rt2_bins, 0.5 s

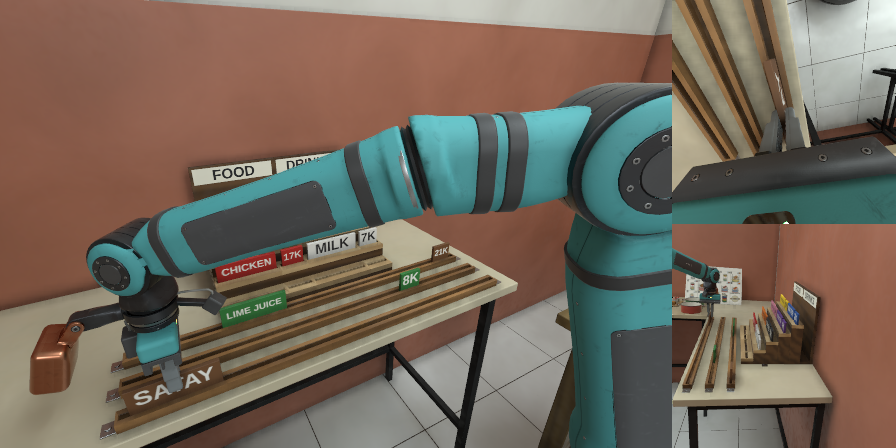R 281 657 35, 0 0 -100, -96 -29 0, 7. Base. Camera -137 458 463, 91 -15 -40, -17 -99 -2

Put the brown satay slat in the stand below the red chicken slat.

0 171 108 161 128 128 128 255 128 128 128
